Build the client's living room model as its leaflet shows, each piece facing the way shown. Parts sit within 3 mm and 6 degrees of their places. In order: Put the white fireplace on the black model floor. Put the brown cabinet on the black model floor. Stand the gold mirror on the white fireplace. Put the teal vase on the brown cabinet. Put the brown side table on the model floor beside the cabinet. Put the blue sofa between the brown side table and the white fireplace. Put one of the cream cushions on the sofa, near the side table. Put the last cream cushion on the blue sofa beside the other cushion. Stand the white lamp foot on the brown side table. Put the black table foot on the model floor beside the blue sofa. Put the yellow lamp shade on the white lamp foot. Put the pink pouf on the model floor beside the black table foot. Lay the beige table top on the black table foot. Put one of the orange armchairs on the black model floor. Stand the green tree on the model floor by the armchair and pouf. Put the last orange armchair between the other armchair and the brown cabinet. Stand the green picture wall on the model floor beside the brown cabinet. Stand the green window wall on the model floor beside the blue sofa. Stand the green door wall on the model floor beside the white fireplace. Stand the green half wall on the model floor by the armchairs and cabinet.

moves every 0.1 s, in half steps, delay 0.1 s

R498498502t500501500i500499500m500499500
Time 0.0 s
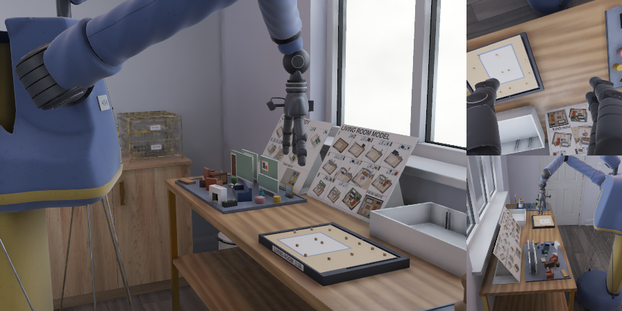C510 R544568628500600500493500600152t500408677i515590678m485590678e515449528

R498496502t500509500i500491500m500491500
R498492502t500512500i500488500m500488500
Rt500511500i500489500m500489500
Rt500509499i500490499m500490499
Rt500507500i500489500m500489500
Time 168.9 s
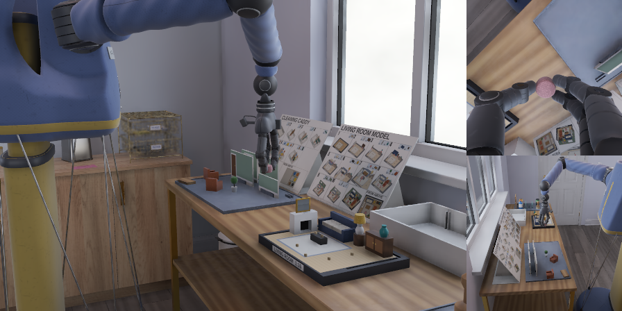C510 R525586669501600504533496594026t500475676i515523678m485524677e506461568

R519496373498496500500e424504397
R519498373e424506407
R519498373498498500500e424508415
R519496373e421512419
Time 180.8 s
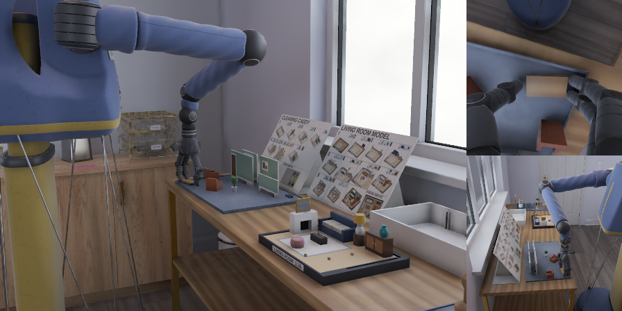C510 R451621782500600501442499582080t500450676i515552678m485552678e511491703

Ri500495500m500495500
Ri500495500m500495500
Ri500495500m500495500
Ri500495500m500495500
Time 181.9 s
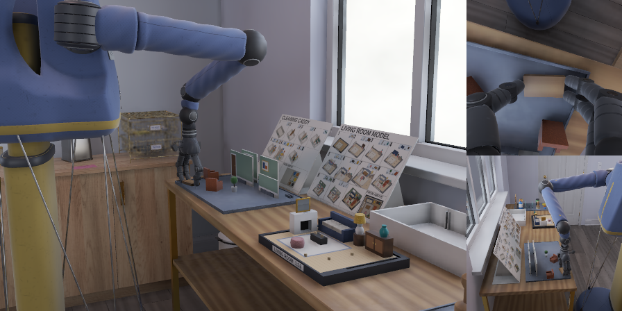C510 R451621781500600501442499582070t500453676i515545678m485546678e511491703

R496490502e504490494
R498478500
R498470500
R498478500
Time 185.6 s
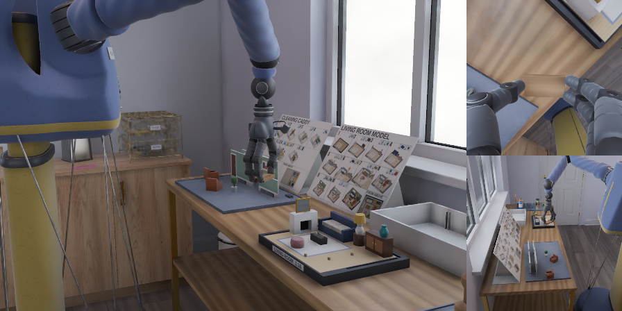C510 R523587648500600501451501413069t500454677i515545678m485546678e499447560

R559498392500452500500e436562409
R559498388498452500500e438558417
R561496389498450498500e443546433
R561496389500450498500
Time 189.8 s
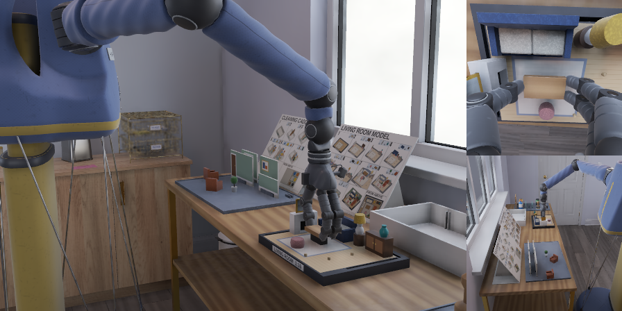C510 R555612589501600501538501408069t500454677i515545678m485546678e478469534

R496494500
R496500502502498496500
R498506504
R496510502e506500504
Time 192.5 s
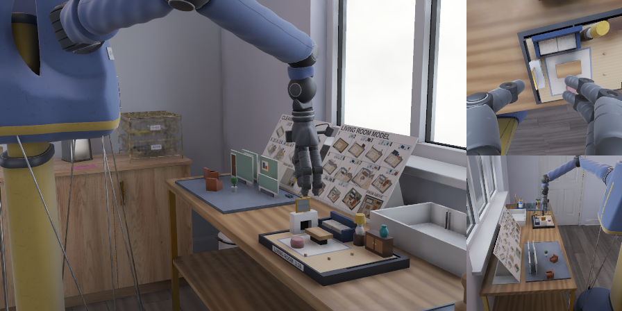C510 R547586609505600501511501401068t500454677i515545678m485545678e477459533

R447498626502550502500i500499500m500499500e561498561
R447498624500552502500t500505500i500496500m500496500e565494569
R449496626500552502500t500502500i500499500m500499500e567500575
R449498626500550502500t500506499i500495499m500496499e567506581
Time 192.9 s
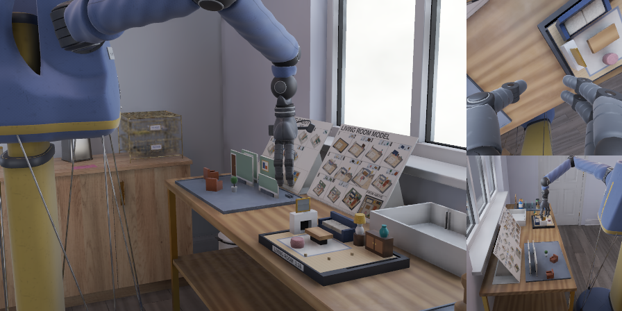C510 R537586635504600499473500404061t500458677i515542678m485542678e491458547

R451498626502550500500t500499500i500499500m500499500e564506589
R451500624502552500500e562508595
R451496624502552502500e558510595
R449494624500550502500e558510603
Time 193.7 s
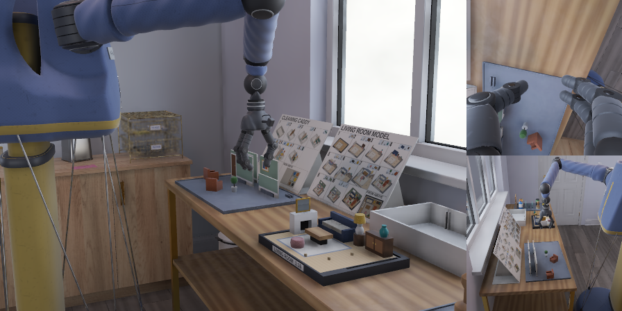C510 R516586688501600498414500449057t500460676i515539678m485539678e518460592

R447498624502550502500e529522619
R449496624502550502500
R449500624502552500500
R451498624502550500500e513512621
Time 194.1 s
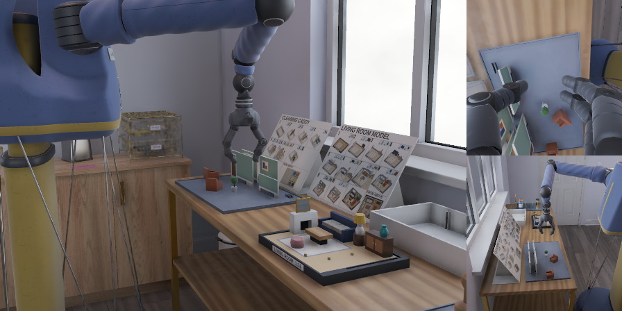C510 R506586715499600498401499484057t500460676i515539678m485539678e525464618

R451498622500550500500e506482628
R451498620500548500500e498484628
R449498620502548500500e493508616
R451496622504550500500e485492619
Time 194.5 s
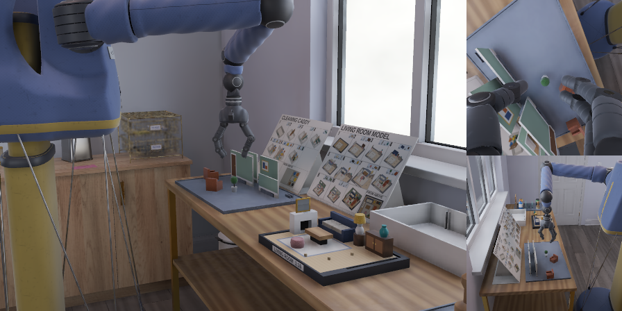C510 R496586741499600498402499522057t500460676i515539678m485539678e526463647

R451498622502552500500e479486625
R451498624502550498500e473486625
R449500624502550498500e467486621
R451496620502550500500e465496609
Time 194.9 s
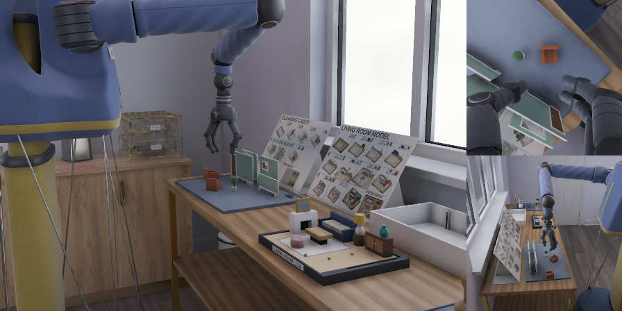C510 R485587768498600499417499556057t500460676i515539678m485539678e522461675

R455496604502542500500
R464498583502534498500
R473502567504528498500
R476508557504524500500
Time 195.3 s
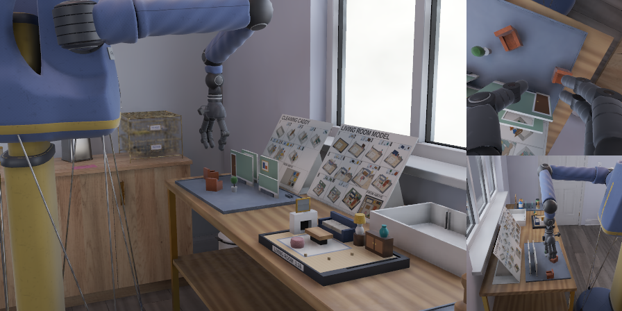C510 R477586790499600500439499579057t500460676i515539678m485539678e515462696

R478518547502520500500
R482530541500516498500
R487544527502510498500e487530527
R491552514
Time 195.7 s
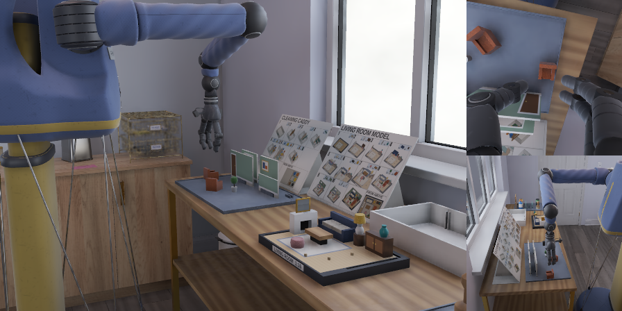C510 R472590801499600501452498588057t500460676i515539678m485539678e510468706

R496552502502502500500
R498548498
R500528498
hold
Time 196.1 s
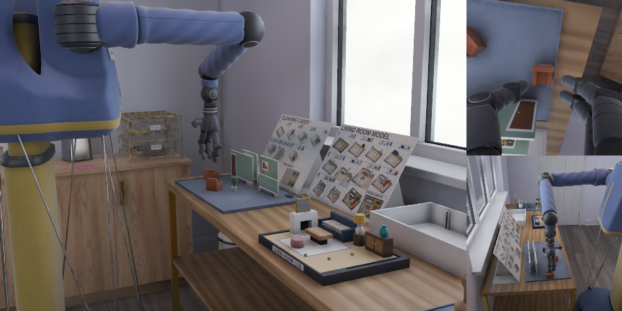C510 R472602803499600502455498589057t500460676i515539678m485539678e509476708

R498500500
hold
hold
hold
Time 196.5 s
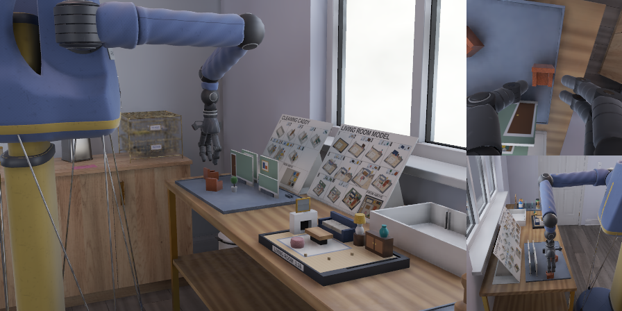C510 R472603803499600502455498589057t500460676i515539678m485539678e509477708

R498498498
R498498496
hold
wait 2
R496516498
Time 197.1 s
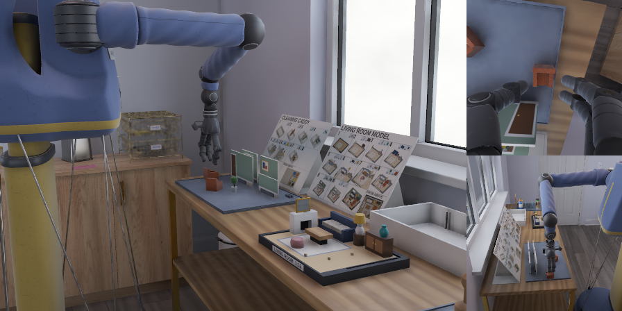C510 R472603802499600502455498589057t500460676i515539678m485539678e509477708

R496532498
R496540498500502500500
R498540500
R498542498
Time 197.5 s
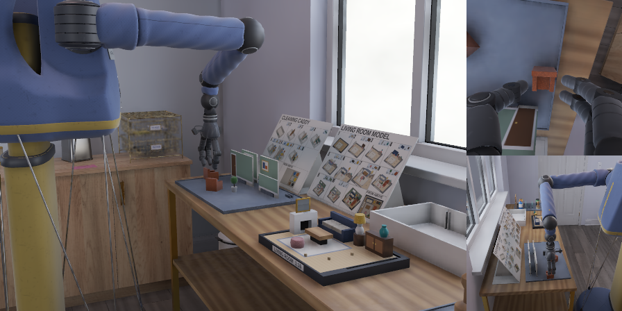C510 R472609802499600502455498589057t500460676i515539678m485539678e509481708

R498540498
R500530500e496518504
R498522500
R498510500
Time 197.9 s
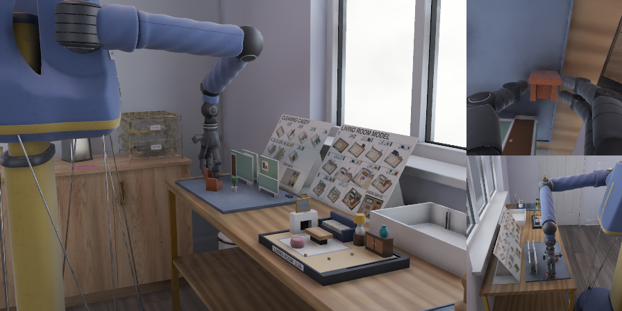C510 R472618802499600502455498589057t500460676i515539678m485539678e508487709

hold
hold
Rt500505500i500495500m500495500
hold
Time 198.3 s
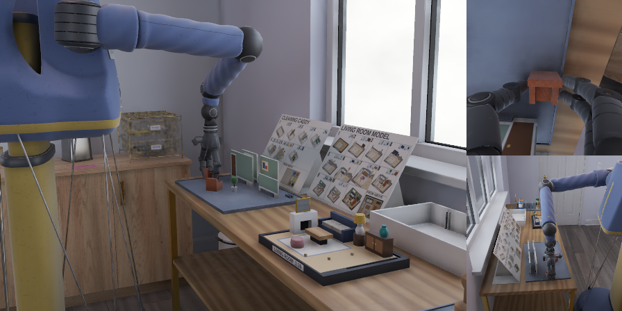C510 R472619802499600502455498589057t500460676i515539678m485539678e508488709

Ri500495500m500495500
Rt500505500i500495500m500495500
Rt500501500i500499500m500499500
Rt500505499i500497499m500497499
Rt500510497i500493498m500493498
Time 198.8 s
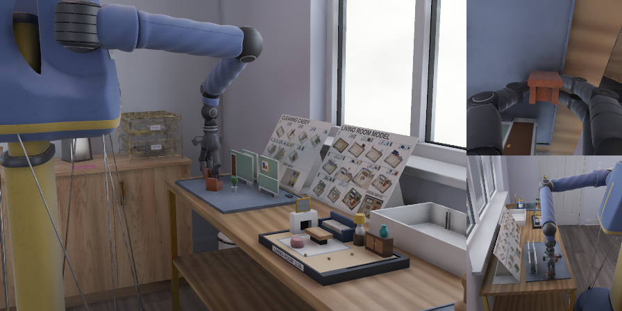C510 R472619802499600502455498589045t500466676i515533678m485533678e508487709

Rt500515496i500489497m500489497
R498494500
R498482500i500489498m500489498
R498474498
R500472498
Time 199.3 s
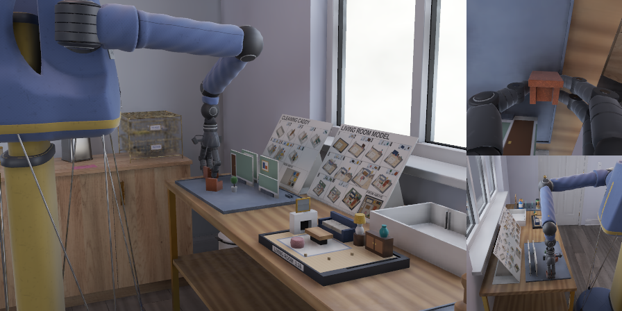C510 R471617802499600502455498589043t500467676i515533678m485533677e508487709

R498478500
hold
hold
hold
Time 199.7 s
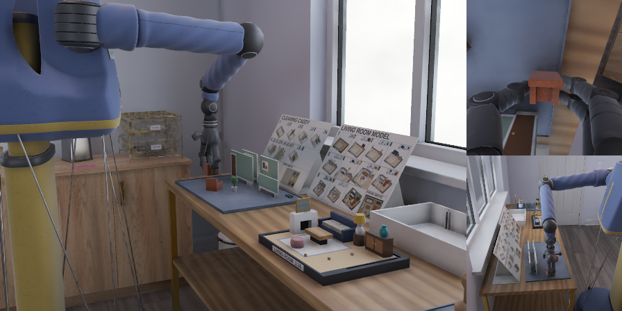C510 R471614802499600502455498589043t500467676i515532678m485533678e508484709

R500470498
R500438494500498500500
R507406478500496500500e519434473
R512392460500494500500e526420453
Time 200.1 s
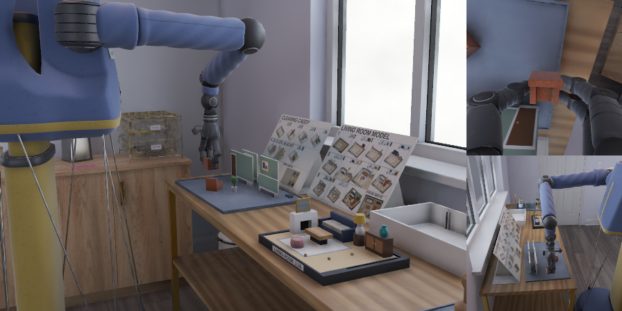C510 R472606801499600502455497589043t500467676i515532678m485533678e509480707

R523396431500488500500e535422425
R530416405498482500500e540438406
R539450386498480502500e541452390
R541476378498478502500
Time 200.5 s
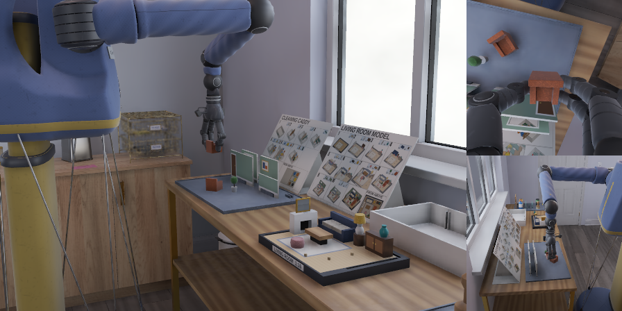C510 R477586785499600503446497584043t500467676i515532678m485533678e516464693

R543490374498478502500
R544496372498478500500e529482373
R544500372498478500500e524482371
R542498372498476502500e516486373
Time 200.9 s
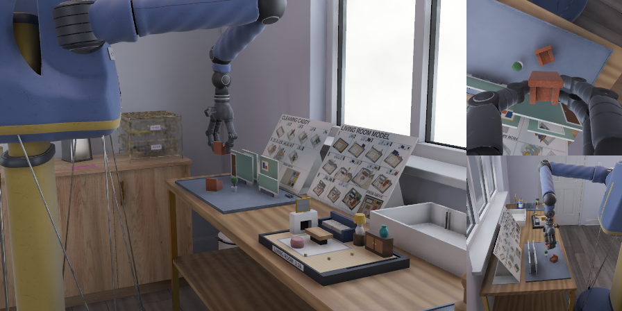C510 R487585758499600503433497574043t500467676i515532678m485533678e523458667

R541498374498476502500e510486370
R541500374498478500500e504488368
R541500374498478500500e496488372
R541498376498478500500e490490367
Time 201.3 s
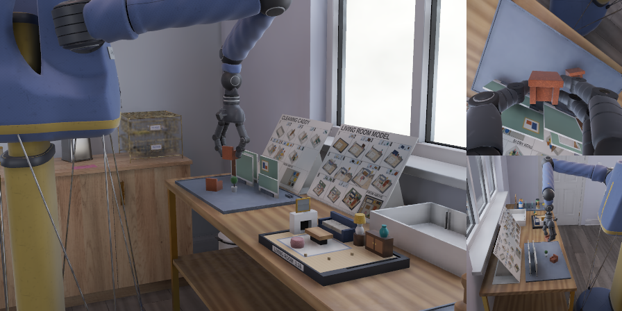C510 R496585730498600502421497562043t500467676i515532678m485533678e526455638

R543496376498478500500e482488371
R541496376498478500500e476488369
R541498376498478500500e470490371
R541498376498478500500e463492376
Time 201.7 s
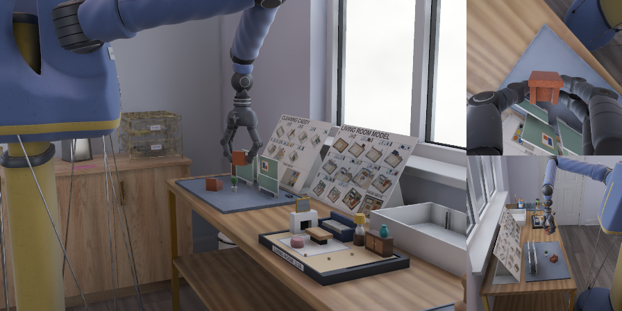C510 R506585703498600502412497547043t500467676i515532678m485533678e522452609

R541498376498478500500e455494374
R541496376498478500500e451498380
R541496376498478500500e447500386
R541496376498476500500e443500391
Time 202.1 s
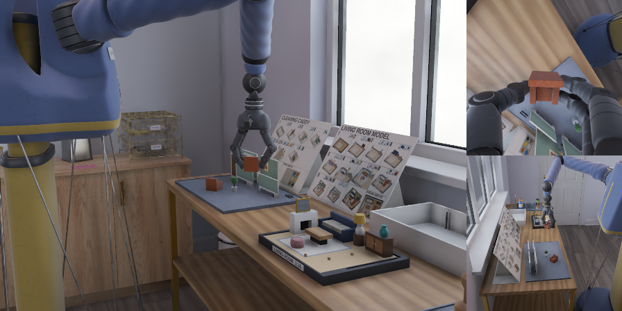C510 R515584676498600501405497532043t500467676i515532678m485533678e512450582

R541498376498478500500e438504395
R543496376498478498500e434504397
R541498376498478498500e434504407
R541496376498478500500e434508413
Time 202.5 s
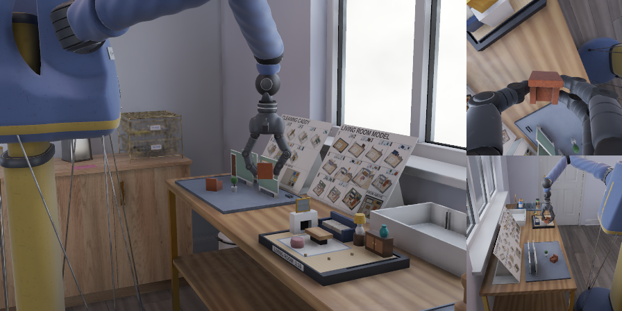C510 R524585648498600501401498515043t500467676i515532678m485533678e499450559

R541496378498478500500e432530413
R543496376498478498500e431538419
R541498374498478498500e435528431
R543496376498476498500e442514445
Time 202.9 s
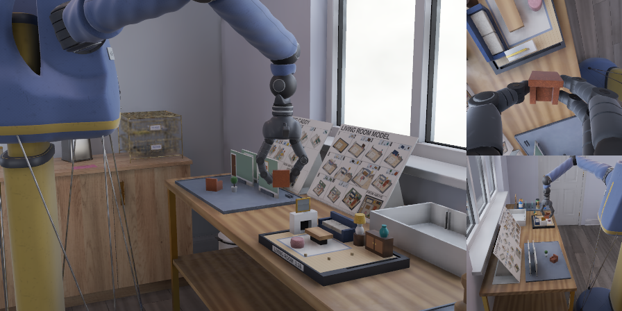C510 R534585621498600500400498499043t500467676i515532678m485533678e484455540

R541496378498476498500e446514452
R541496380498478500500e452514458
R539496384498480498500e459508468
R537496395496482498500
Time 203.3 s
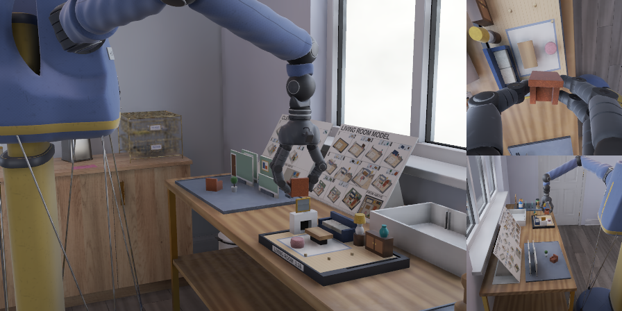C510 R543585594498600500402498482043t500467676i515532678m485533678e471457529

R528498415496486498500
R523498435498488498500
R518502445498490498500
R518506449498490500500e496522494
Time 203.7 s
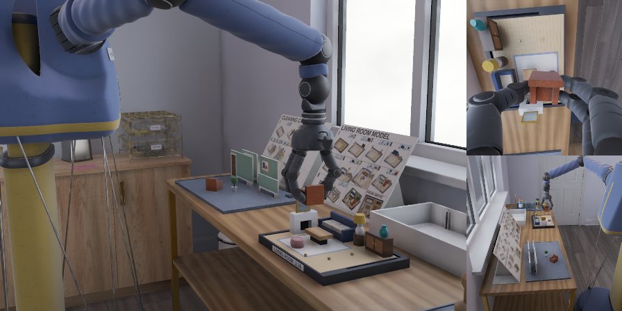C510 R549585576498600499404498471043t500467676i515532678m485533678e465459524

R516512451498490500500e496526494
R516520451498490498500e500518498
R514528455498492498500
R514532459500494498500
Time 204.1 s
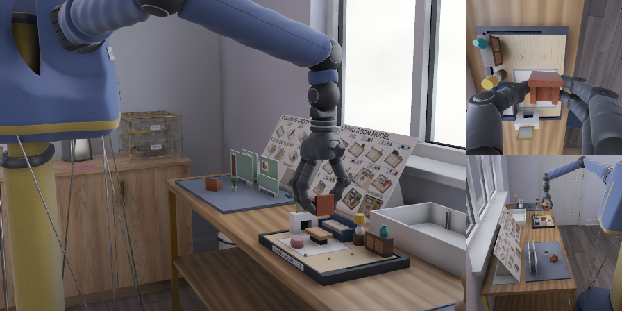C510 R553589565498600499407498464043t500467676i515532678m485533678e463463523

R509542466500494498500e504530500
R507546472498494498500e510534504
R503550480498496500500
R503552488
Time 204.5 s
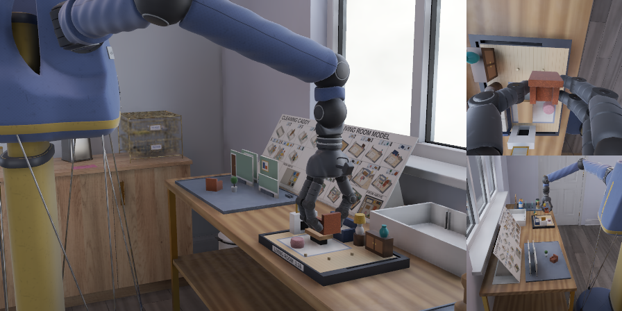C510 R556599557498600498408498460043t500467676i515532678m485533678e464467523

R500552494500498498500e512530507
R498544496e506536502
R496524498
R498504500
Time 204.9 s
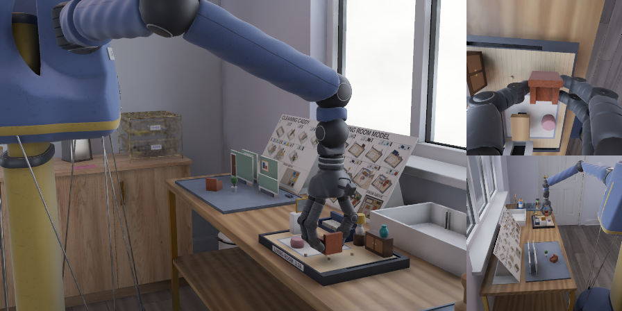C510 R556610556498600498409498459043t500467676i515532678m485533678e466473524

hold
hold
hold
hold
R498496502
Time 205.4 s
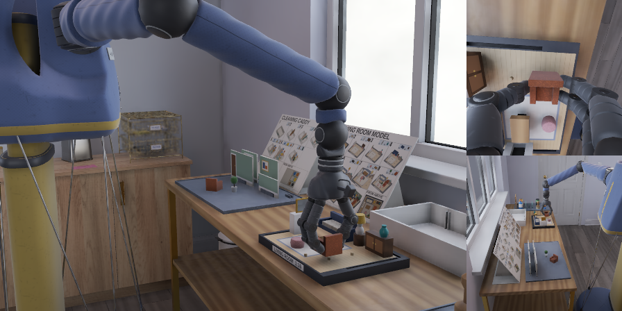C510 R556611556499600498409498459043t500467676i515532678m485533678e466473524

R498496504
hold
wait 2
R498500502
R500504502
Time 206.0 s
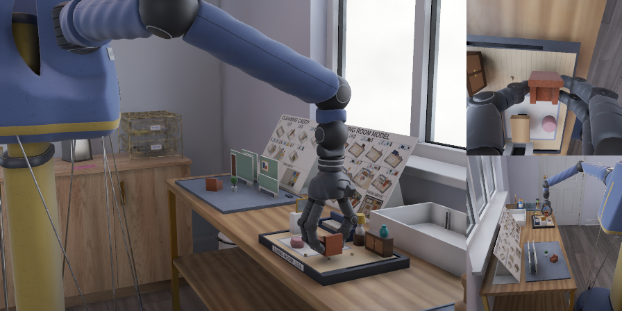C510 R556611556499600498409498459043t500467676i515532678m485533678e466474524

R500508502
R498508502
R498508502
R498508502
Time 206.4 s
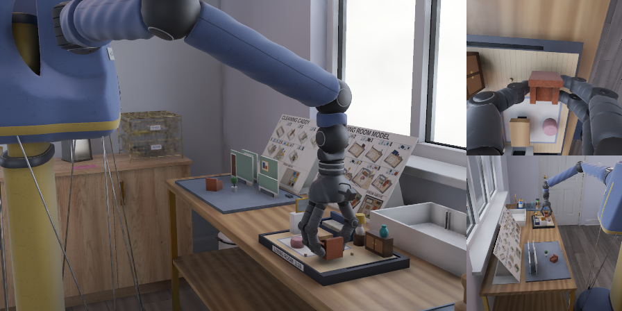C510 R556613556499600498409498459043t500467676i515532678m485533678e467474525

R496508502
R496506502
R498502502
hold
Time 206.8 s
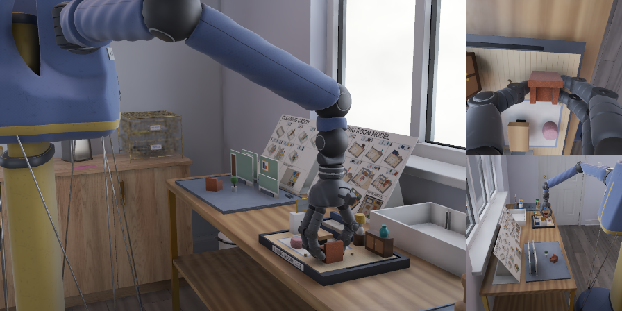C510 R556615556499600498409498459043t500467676i515532678m485533678e468475525

hold
R498498504t500509498i500492498m500492498
Rt500503499i500497499m500497499
Rt500499500i500501500m500501500
Rt500498500i500502500m500502500
Rt500497500i500503500m500503500
Rt500497500i500503500m500503500
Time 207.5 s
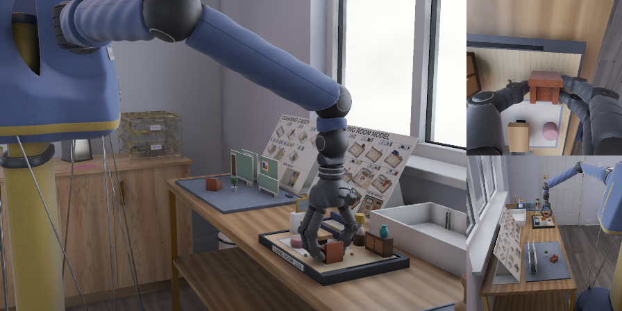C510 R557616556499600498409498459046t500465676i515534678m485534678e468475525

hold
Rt500498500
R496492500
R496472500i500501500
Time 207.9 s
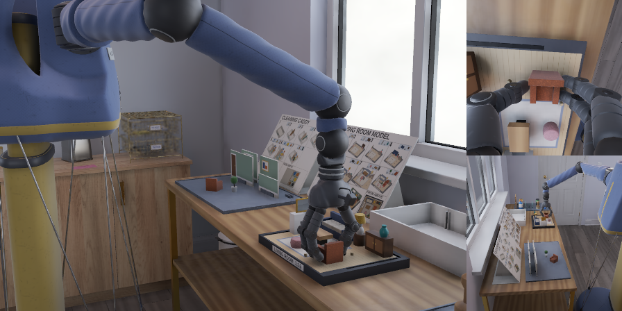C510 R557616556499600498409498459052t500462676i515537678m485537678e468475525

R498450502t500503500i500496500m500496500
R498434502t500504500
R498424504m500496500
R496408510500502502500t500504500i500496500m500496500e490472494
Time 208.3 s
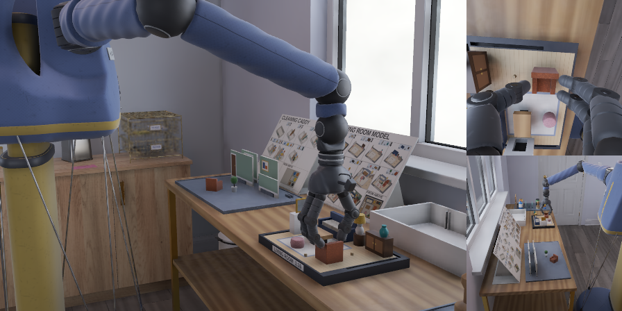C510 R556605556499600498409499459046t500465676i515534678m485534678e465473523

R491398524500506502500t500501500i500499500m500499500
R479418563500516502500t500505499i500496499m500496499
R466450601498526502500t500501500i500499500m500499500
R461478622498530502500t500506499i500495499m500496499e531494521
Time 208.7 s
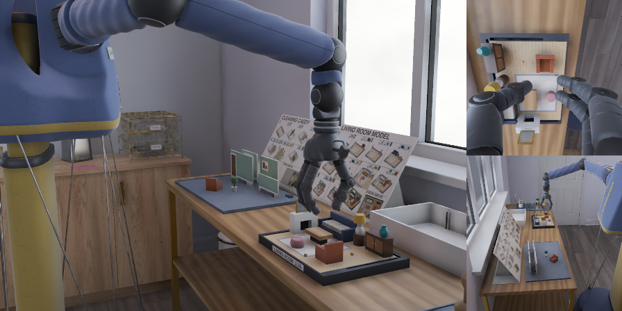C510 R554588565499600499406499467040t500468676i515531677m485531677e461468521

R458492628500532502500t500500501i500499501m500499501e537494526
R456498630502532502500t500503500i500498500m500498500e541498530
R456500630502532502500t500498501i500501501m500502501e543500530
R456500630502532502500m500500501e550502538
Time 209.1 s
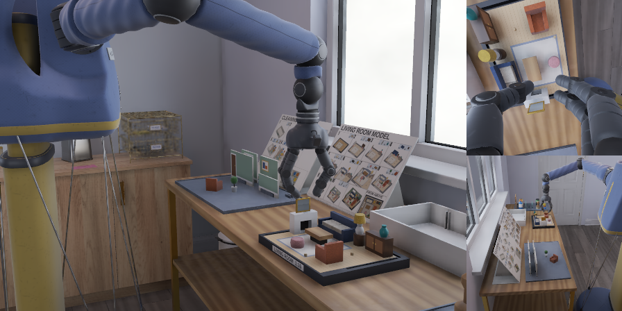C510 R545586592499600498401499490036t500471676i515529678m485529678e468466526

R456498630502532502500e552500540
R456498630502534502500e554502544
R456498630502534500500e556502550
R456498630502532500500e560506559
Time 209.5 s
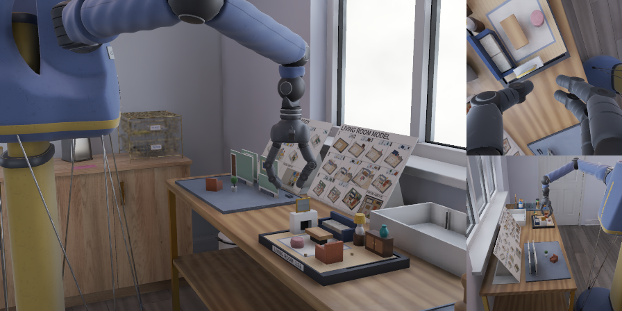C510 R537586619498600499401498515038t500469676i515530678m485529679e479466535

R456498628502532502500e563508567
R456498628502532502500e565506573
R456498630502532500500e567486581
R456496628502532500500e566478593
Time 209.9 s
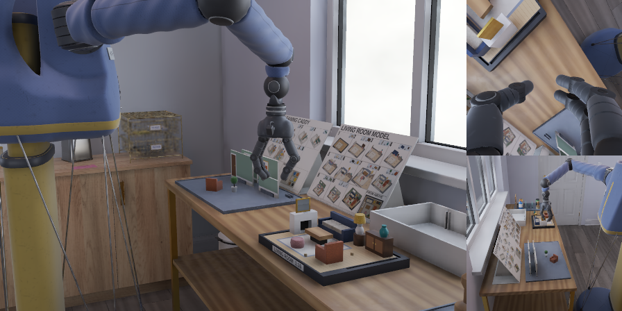C510 R528586646498600500407498538038t500469676i515530678m485529679e494466549

R456496628502532500500e562486593
R457498626502532500500e558502595
R458496628502532500500e556510598
R459498626502532500500e552514604
